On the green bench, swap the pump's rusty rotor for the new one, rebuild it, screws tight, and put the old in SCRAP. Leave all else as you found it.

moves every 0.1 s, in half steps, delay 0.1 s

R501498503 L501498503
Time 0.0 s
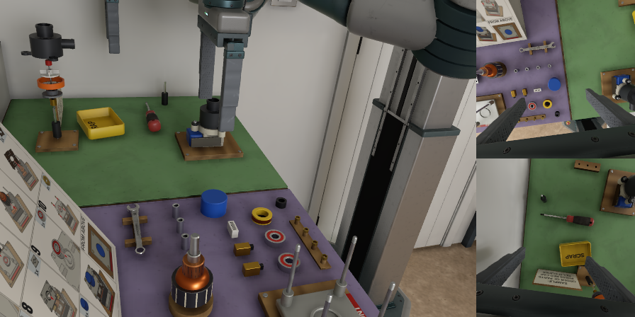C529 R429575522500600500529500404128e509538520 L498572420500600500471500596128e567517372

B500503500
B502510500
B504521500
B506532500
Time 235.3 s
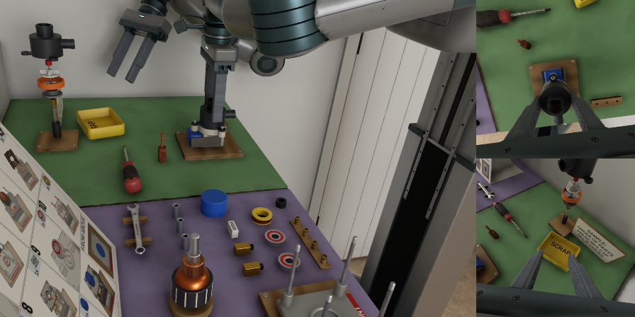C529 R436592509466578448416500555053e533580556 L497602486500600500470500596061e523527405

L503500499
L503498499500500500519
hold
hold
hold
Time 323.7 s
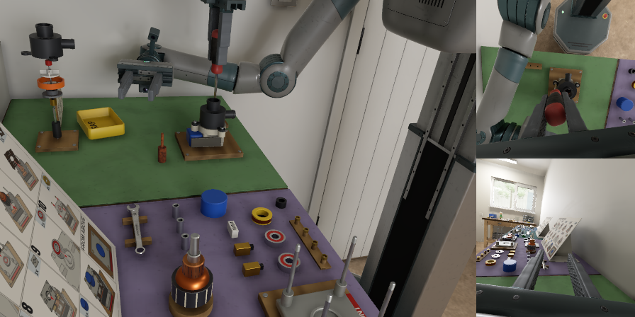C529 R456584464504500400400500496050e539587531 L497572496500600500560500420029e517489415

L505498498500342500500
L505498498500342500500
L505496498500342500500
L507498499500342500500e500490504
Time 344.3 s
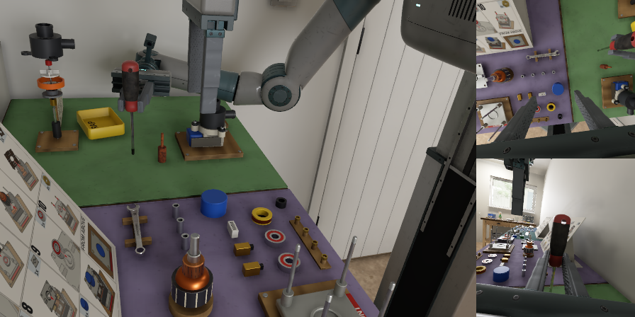C529 R456584447504500400400500496026e539587508 L492566415500600500470500595080e524478339

hold
R494496510508500501500
R483496525518500503500
R467496547534500508500
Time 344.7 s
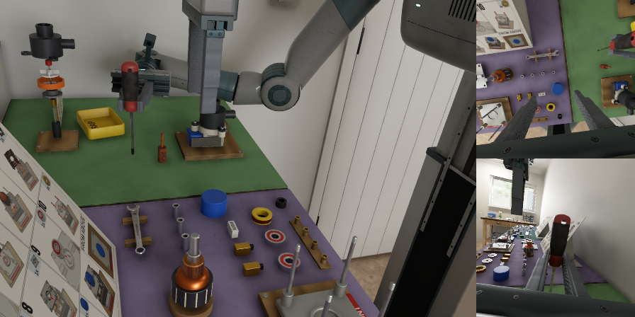C529 R456584448504501400400500496026e539587508 L492566415500600500470500595080e524478339

R458498565546498510500
R452502579556498512500
R451506590561496515500
R457512597564496514500
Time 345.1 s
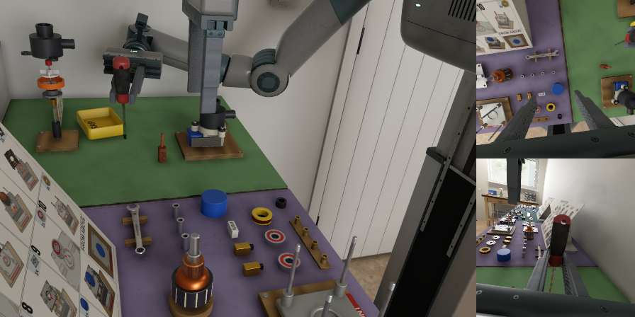C529 R449585458504525403400496495026e532581518 L492566416500600500470500595080e524478339

R466518601564494514500
R476524605566494513500
R484530606566494513500e469432585
R492536607566492513500e479436582
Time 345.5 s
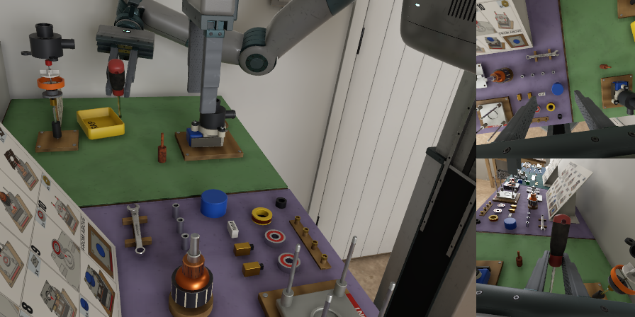C529 R443588474504557418401492490026e524572530 L492566416500600500470500595080e524478339

R500544608564492512500e487444577
R511550609564490512500
R519554610565490510500
R529560612566490508500
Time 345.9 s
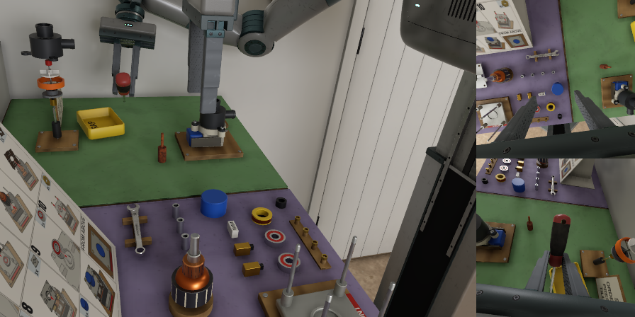C529 R443595491503582443402491482026e522563543 L492566416500600500470500595080e524478339

R537564613564490507500
R544570612565490506500
R550576608560488506500
R544578586549490503500
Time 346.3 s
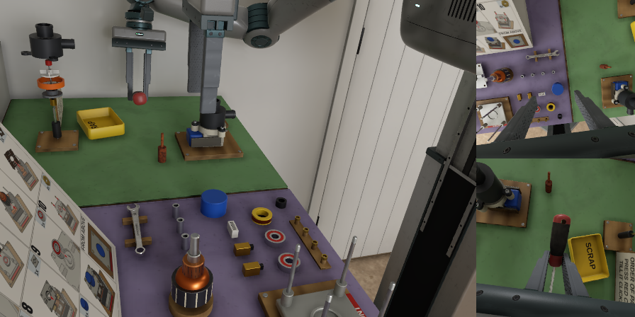C529 R449606508502597475403496474026e526559551 L492566416500600500470500595080e524478339

R534576560534494501500
R521562533519496501500
R509546515
R505530504
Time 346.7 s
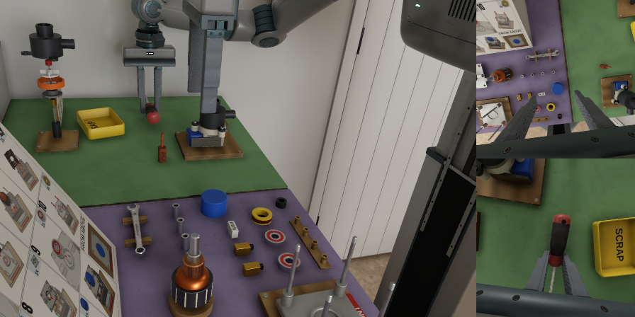C529 R454618518502600493404500470026e530560555 L492566416500600500470500595080e524478339

R504520502
R503510499
R503504499500502500524
hold
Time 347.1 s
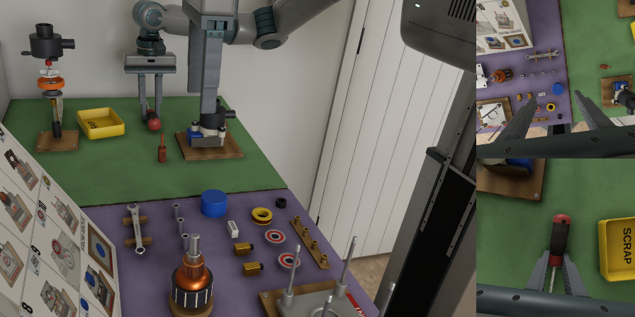C529 R454622518502600494405500470026e531561555 L492566416500600500470500595080e524478339

hold
hold
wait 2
R503480499
R503462499
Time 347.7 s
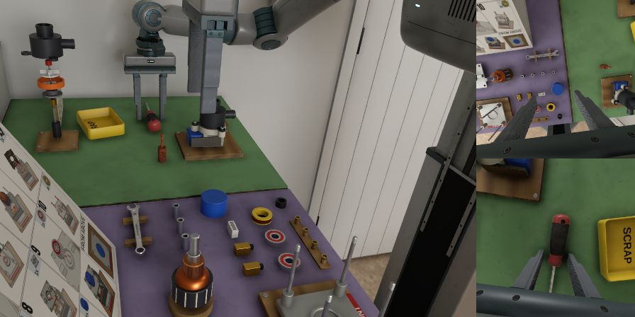C529 R454622518502600494404500471050e531561555 L492566416500600500470500595080e524478339

R503436499
R504424495
R511426474491502501500e484468517
R518440447481506499486e491476516
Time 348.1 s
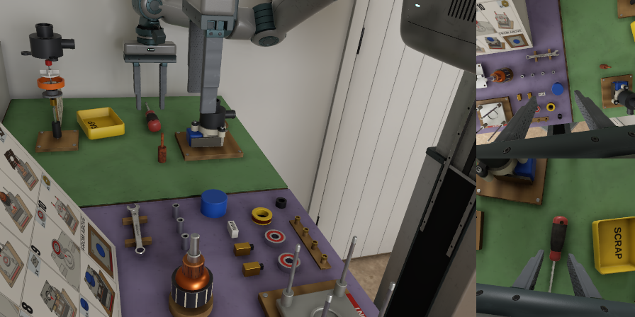C529 R454613518502600494404500471050e530559556 L492566416500600500470500595080e524478339

R530456408465510496500
R538470379452514495500
R544478360440518492500
R546480354435520490500
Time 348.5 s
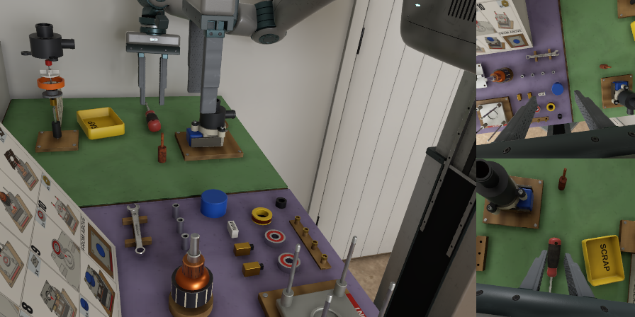C529 R457606504502597476403496476036e531558558 L492566416500600500470500595080e524478339

R544480358434520487500
R541478365432520487500
R538476379434518486500
R533476390439516485500
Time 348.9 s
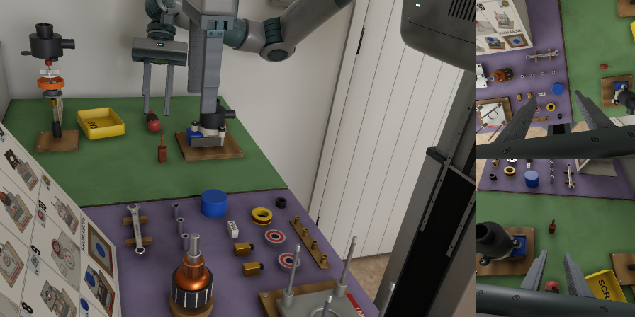C529 R464604483503583444401496489036e537568552 L492566415500600500470500595080e524478339

R532476398453512489500
R530476402468508493500
R528476417
R523478436
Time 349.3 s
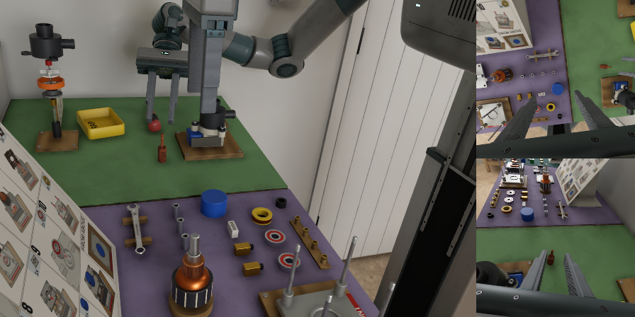C529 R468600467503566425400500496036e544577545 L492566416500600500470500595080e524478339

R515484459
hold
hold
R503496497
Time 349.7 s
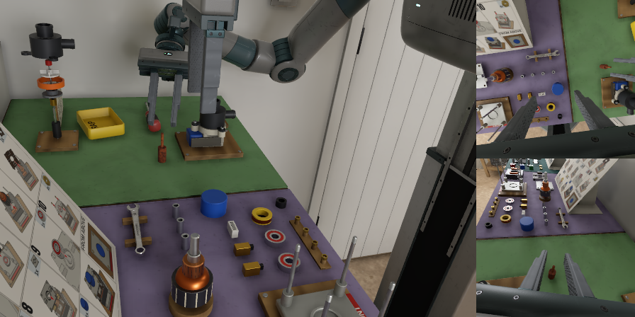C529 R470598460503564424400500496036e545579541 L492566415500600500470500595080e524478339

hold
hold
R502514501
R502532505
R502546505
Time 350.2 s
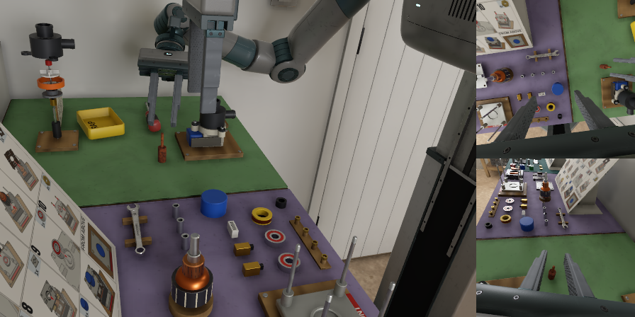C529 R470599460503564424400500496036e545579541 L492566415500600500470500595080e524478339

R503546503
R504540502
R503530499500500500500
R503518499
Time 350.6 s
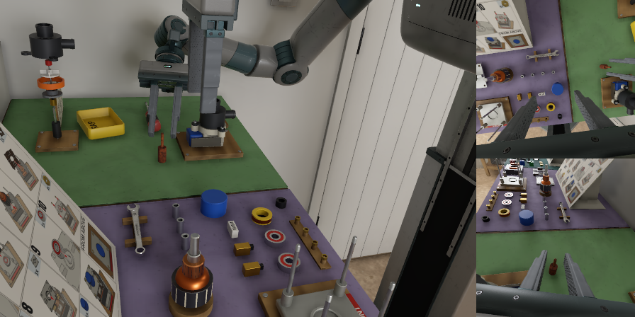C529 R470606461503564423400500496036e547580540 L492566416500600500470500595080e524478339

hold
hold
hold
R503498499500500500464
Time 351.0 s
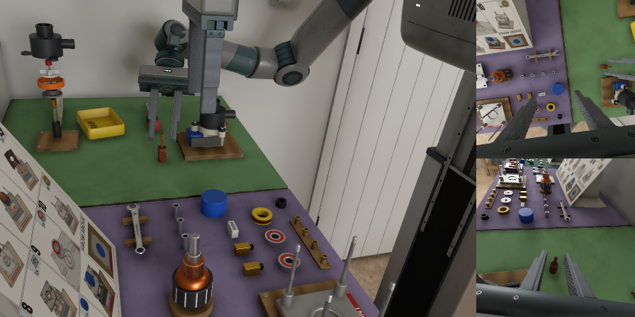C529 R470608461503564423400500496036e547581540 L492566415500600500470500595080e524478339

hold
hold
hold
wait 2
R503478499
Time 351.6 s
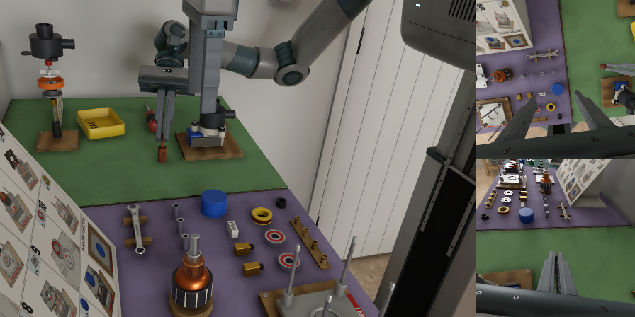C529 R470608461503564423400500496005e547581540 L492566416500600500470500595080e524478339

R499456502502502501500
R481430514504512500500
R461416531509524499500
R430414553512542496500e471474518
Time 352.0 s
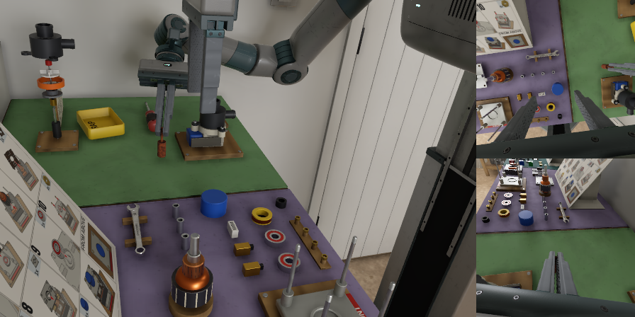C529 R469603461502565424400500497005e546580541 L492566416500600500470500595080e524478339

R406422573514556497500
R390436586512568498500
R383456592508574501500
R380478595503576503500
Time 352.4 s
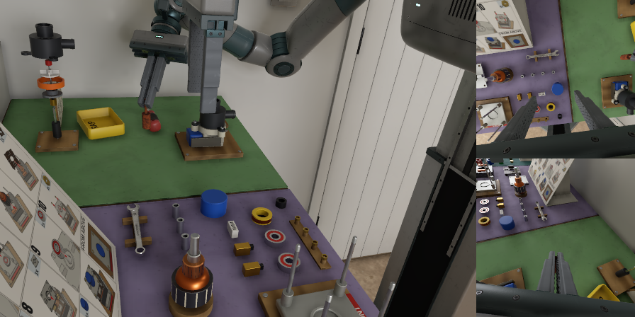C529 R457591471484570430403501523005e542576544 L492566416500600500470500595080e524478339

R380496595498576506500
R383516592494574508500
R393532585492568510500
R414538570490556509500
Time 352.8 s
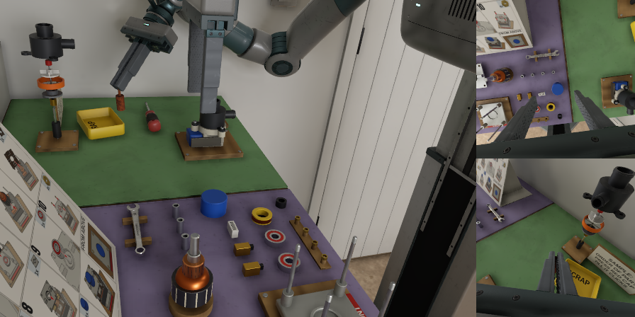C529 R438589486457569442419500559005e543576544 L492566416500600500470500595080e524478339

R436534554492542508500
R463524532495526507500
hold
hold
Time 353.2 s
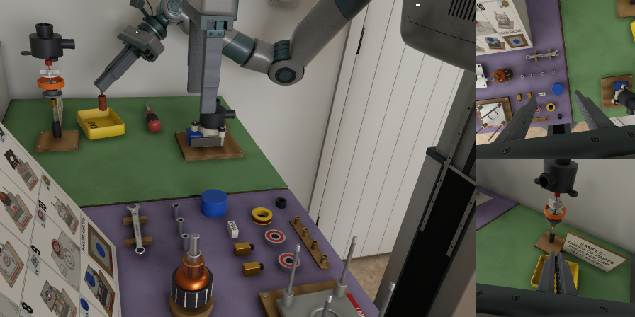C529 R426595496441565452437500578005e545580539 L492566416500600500470500595080e524478339

hold
hold
R493506501
R486518503
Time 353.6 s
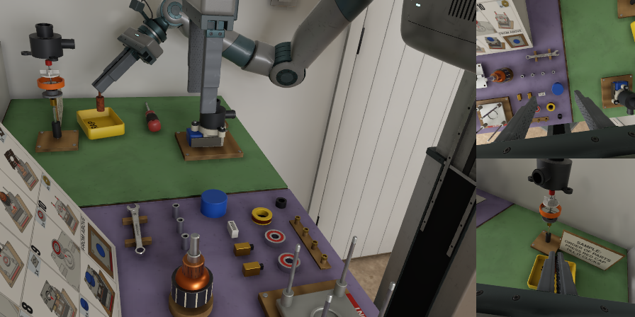C529 R425596497439564454439500579005e546581538 L492566416500600500470500595080e524478339

R484536502
R491550501
R497548501
R503540499
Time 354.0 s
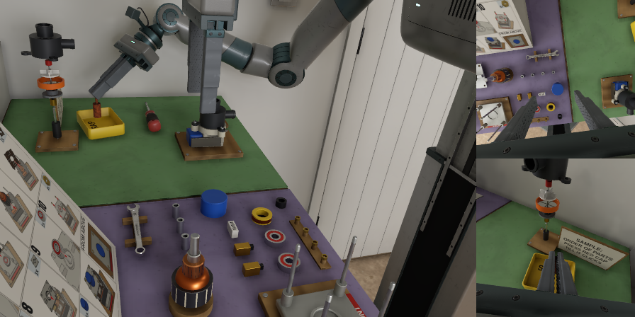C529 R422602498439564453439500579005e545581537 L492566416500600500470500595080e524478339

R503526499
R503520499
hold
R503504499500500500531
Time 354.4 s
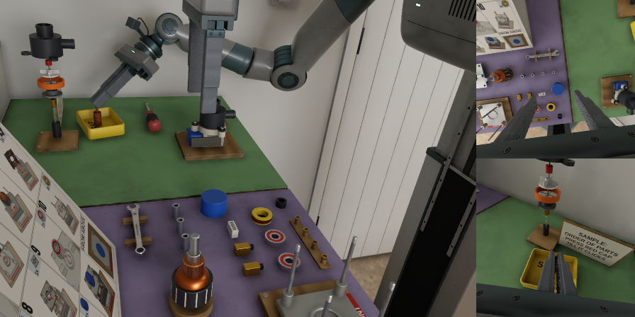C529 R422607498439564453439500579005e546583535 L492566416500600500470500595080e524478339

hold
hold
hold
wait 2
R503478499
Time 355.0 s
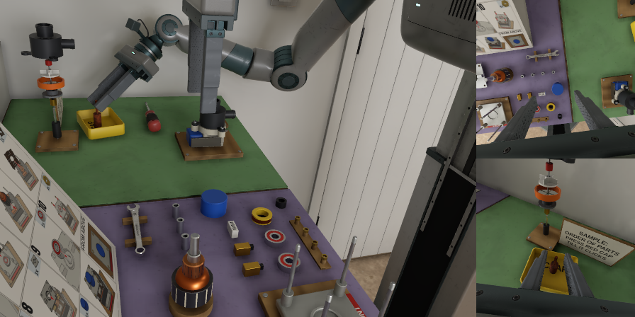C529 R422607498439564453439500579036e546583535 L492566416500600500470500595080e524478339

R503458499
R509432495
R519416491
R533404483
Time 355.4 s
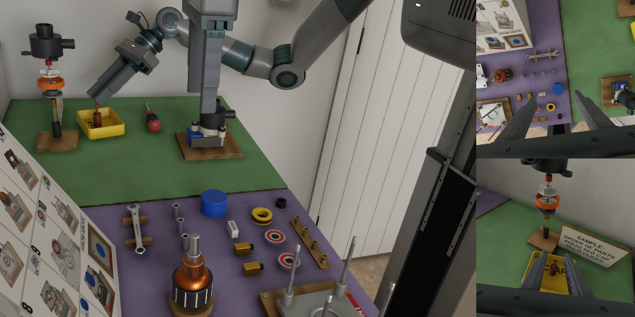C529 R423601497439564453439500579036e546582536 L492566416500600500470500595080e524478339

R542402478e495490517
R542414478e496490516
R536432482
R524458489
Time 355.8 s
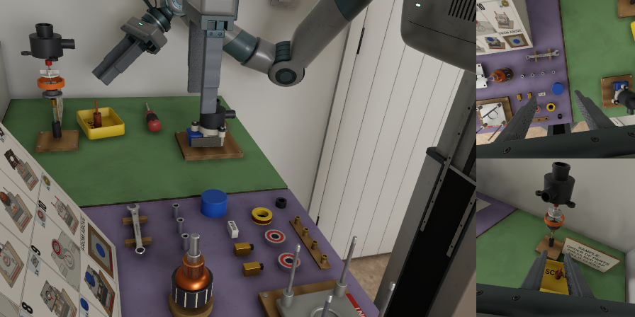C529 R428587495439564454439500580036e545581539 L492566415500600500470500595080e524478339

hold
hold
hold
hold
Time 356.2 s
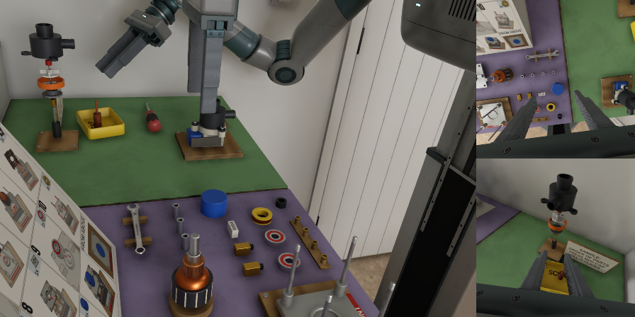C529 R430584494439564453439500579036e545580539 L492566416500600500470500595080e524478339

hold
hold
hold
hold
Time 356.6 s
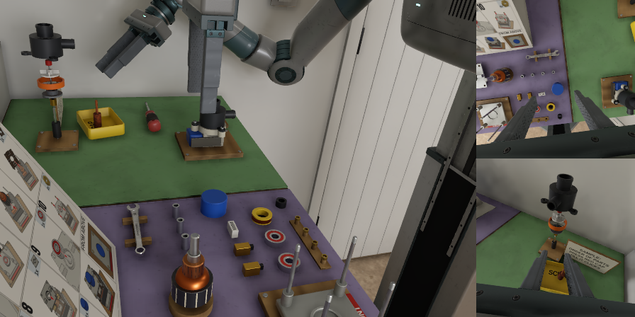C529 R430584494439564453439500579036e545580540 L492566416500600500470500595080e524478339

hold
hold
hold
hold
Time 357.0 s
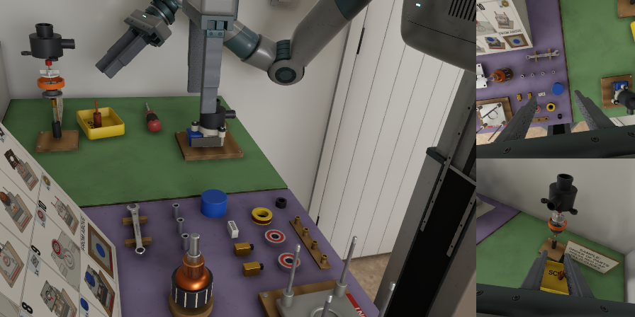C529 R430584494439564453439500579036e545580540 L492566416500600500470500595080e524478339

done
